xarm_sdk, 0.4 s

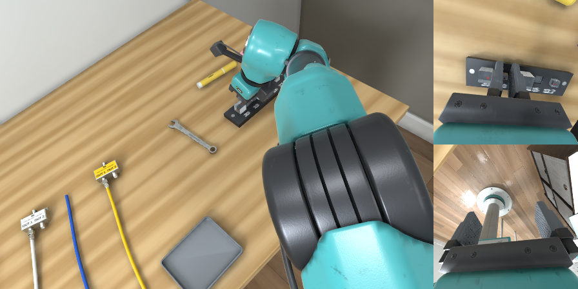R 561 -282 229, 0 0 -100, 0 -100 0, 94. L 884 71 30, 34 15 -93, 40 -92 0, 13. Camera 386 229 596, 57 -7 -82, -32 -94 -15
right.set_servo_cartesian([560.8, -282.0, 228.5, -180.0, 0.0, 0.0])
right.set_gripper_position(850)
left.set_servo_cartesian([884.3, 70.9, 30.2, -179.9, -21.6, 23.8])
left.set_gripper_position(115)

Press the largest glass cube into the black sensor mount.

right.set_servo_cartesian([560.8, -282.0, 228.6, -180.0, 0.0, 0.0])
left.set_servo_cartesian([883.9, 69.6, 48.5, -180.0, -21.6, 23.5])
left.set_gripper_position(118)
